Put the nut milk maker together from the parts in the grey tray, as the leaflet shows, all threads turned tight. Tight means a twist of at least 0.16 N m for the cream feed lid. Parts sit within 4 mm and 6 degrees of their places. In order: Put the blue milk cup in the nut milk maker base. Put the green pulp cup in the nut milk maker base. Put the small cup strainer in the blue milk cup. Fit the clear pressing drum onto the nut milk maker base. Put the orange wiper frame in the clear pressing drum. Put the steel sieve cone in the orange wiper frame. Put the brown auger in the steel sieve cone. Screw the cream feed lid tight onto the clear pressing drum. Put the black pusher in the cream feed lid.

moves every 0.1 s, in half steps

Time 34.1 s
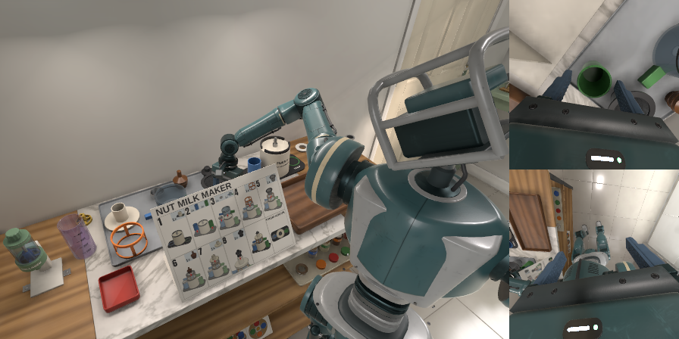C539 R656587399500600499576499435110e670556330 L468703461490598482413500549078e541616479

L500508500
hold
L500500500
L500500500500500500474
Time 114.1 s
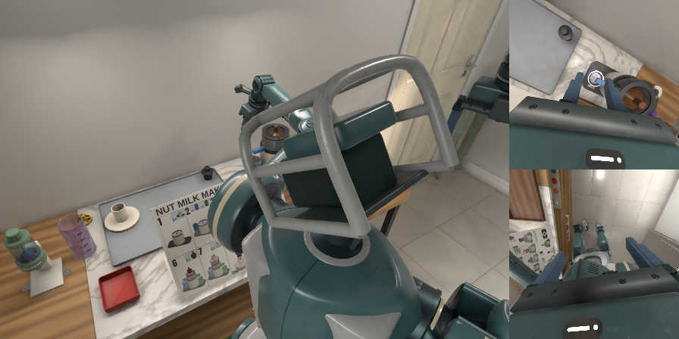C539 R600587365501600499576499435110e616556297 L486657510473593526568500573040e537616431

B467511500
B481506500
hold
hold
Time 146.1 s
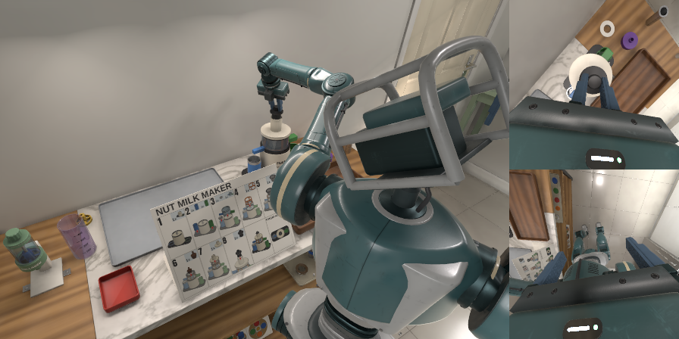C539 R635587386500600499576499435110e648556317 L517645528518593533588500452022e556593453

L500510500
L500510500
L500508500
L500508500
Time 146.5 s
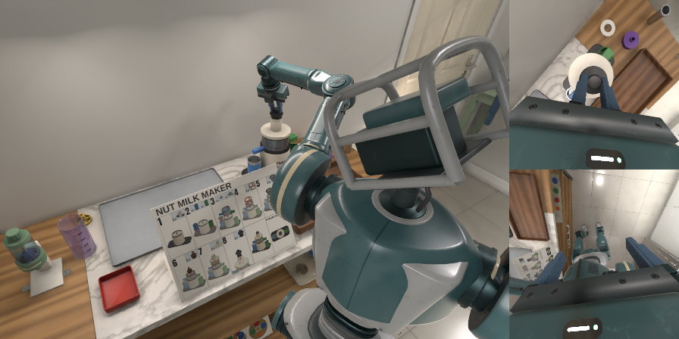C539 R635587386500600499576499435110e648556317 L517647528518593533588500452022e556594453

L500510500
L500510500
L500510500
L501510498
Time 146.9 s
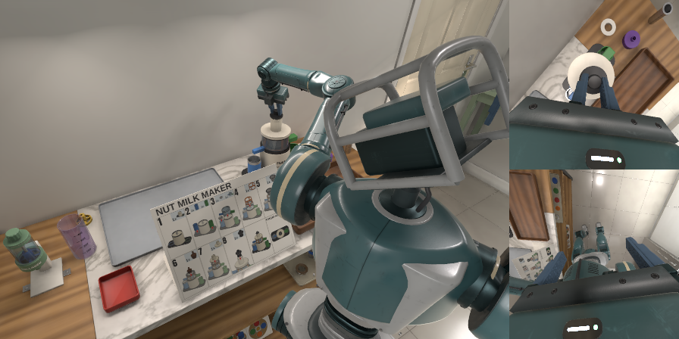C539 R635587386500600499576499435110e648556317 L517649528518593533588500452022e556595453

L501510498
L500510500
L500510500
L500516500499500502500
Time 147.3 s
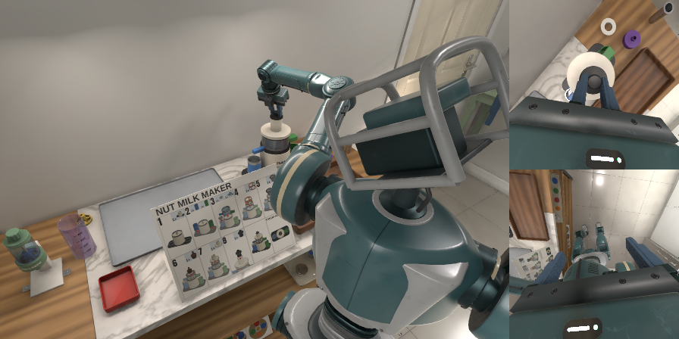C539 R635587386500600499576499435110e648556317 L517650528519592533588500452022e556596453

L499502502500500500500
hold
hold
hold
hold
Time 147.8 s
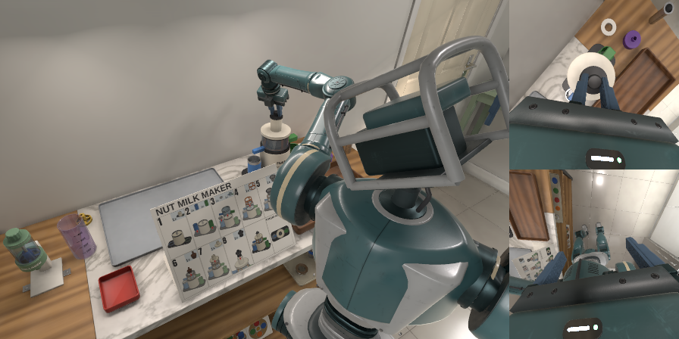C539 R635587386500600499576499435110e648556317 L517650528518592534588500452022e557596453

hold
L500502500497500500522
hold
hold
L500500500
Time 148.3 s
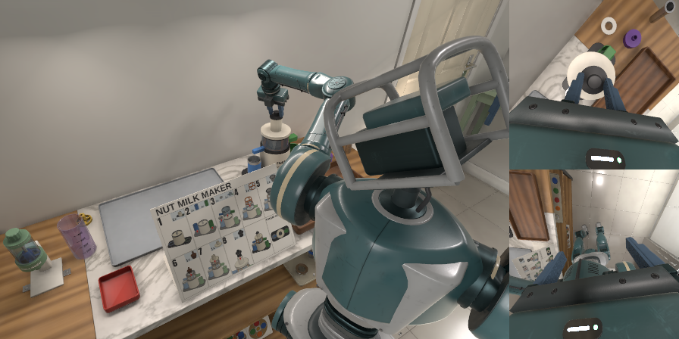C539 R635587386500600499576499435110e648556317 L517650528518593532588500452041e556596454

hold
hold
hold
hold
L500476500
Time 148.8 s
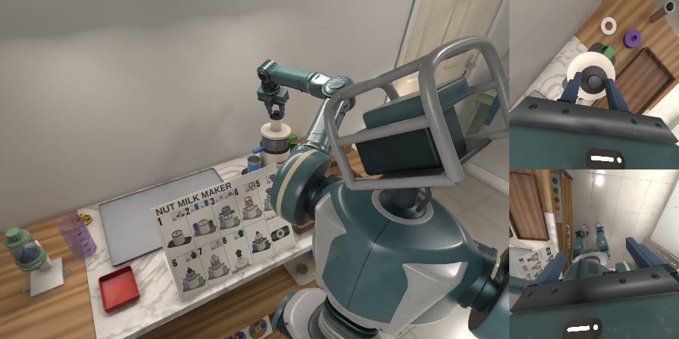C539 R635587386500600499576499435110e648556317 L517650528518593532588500452044e556596454

L500452497
L501436488
L503430477
L504444450
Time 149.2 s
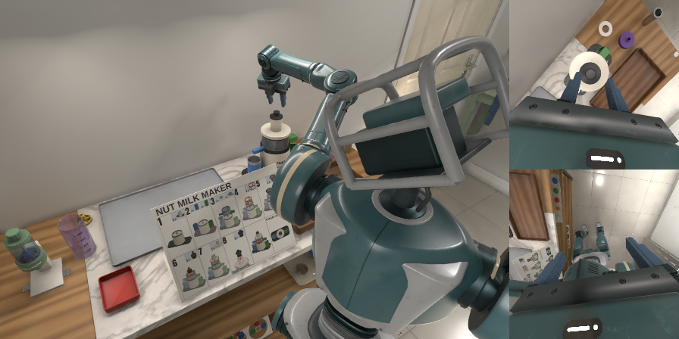C539 R635587386500600499576499435110e648556317 L518636524518593533588500452044e556590451

L504466424
L504484417
L503494421
L503500431
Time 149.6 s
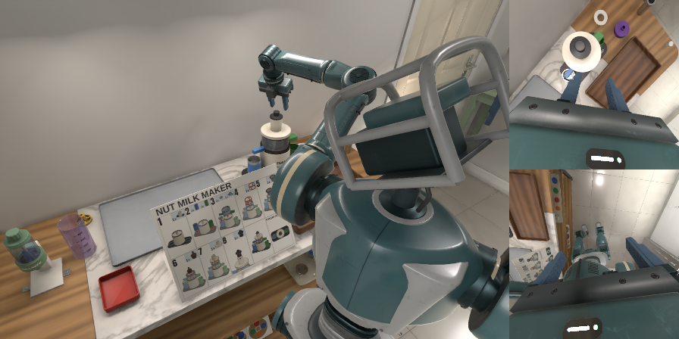C539 R635587386500600499576499435110e648556317 L518632507518593533588500452044e565585441

L503502441
L502502456
L501502470
hold
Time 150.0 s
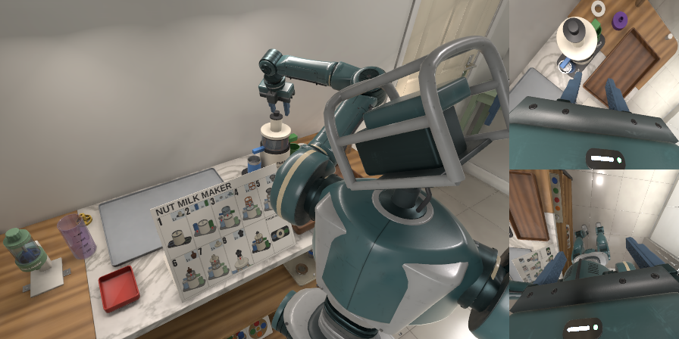C539 R635587386500600499576499435110e648556317 L519633498518593533588500452044e569583436

L500502497
hold
hold
hold
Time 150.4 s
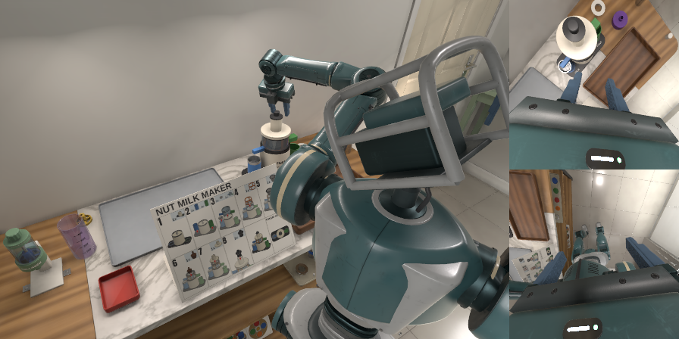C539 R635587386500600499576499435110e648556317 L519633498518593533588500452044e570583436

hold
hold
hold
hold
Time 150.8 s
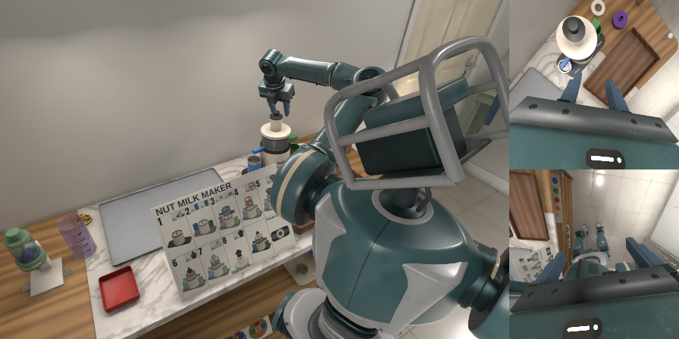C539 R635587386500600499576499435110e648556317 L519633498518593533588499452044e570583436

done
